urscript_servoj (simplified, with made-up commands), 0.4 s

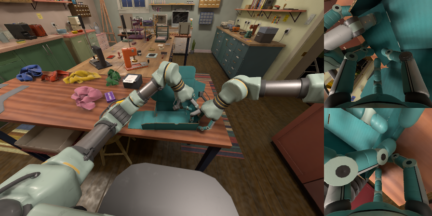R joints 112 39 -121 109 -83 56 -54, 481 -113 37, 5 40 -92, 14 -91 -39, 39, tips 0 -30 146, 23 13 146, -22 14 146. L joints 68 7 -48 86 -143 110 127, 546 -92 80, 8 -58 -81, -11 80 -58, 21, tips 0 18 147, 15 -11 147, -16 -11 147. Torso joints 284. Base. Camera 106 10 466, 73 11 -68, 14 -99 0
right: servoj([1.9526, 0.6832, -2.1033, 1.9077, -1.4552, 0.9732, -0.9405])
right: rq_move(184)
right: set_thumb([0.000, -0.030, 0.146])
right: set_index([0.023, 0.013, 0.146])
right: set_middle([-0.022, 0.014, 0.146])
left: servoj([1.1808, 0.1287, -0.8294, 1.5085, -2.5031, 1.9174, 2.2209])
left: rq_move(218)
left: set_thumb([0.000, 0.018, 0.147])
left: set_index([0.015, -0.011, 0.147])
left: set_middle([-0.016, -0.011, 0.147])
set_torso([0.284])
set_base([0.000, 0.000, 0.0000])

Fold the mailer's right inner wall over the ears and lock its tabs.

right: servoj([2.0295, 0.6731, -2.1473, 2.0023, -1.4950, 0.9400, -0.5351])
right: rq_move(181)
right: set_thumb([0.000, -0.029, 0.147])
right: set_index([0.025, 0.014, 0.146])
right: set_middle([-0.026, 0.014, 0.146])
left: servoj([1.1967, 0.1232, -0.8469, 1.4842, -2.5045, 1.9367, 2.2200])
left: rq_move(221)
left: set_thumb([0.000, 0.019, 0.146])
left: set_index([0.015, 0.008, 0.143])
left: set_middle([-0.016, 0.008, 0.143])
set_torso([0.283])
set_base([0.000, 0.000, 0.0005])
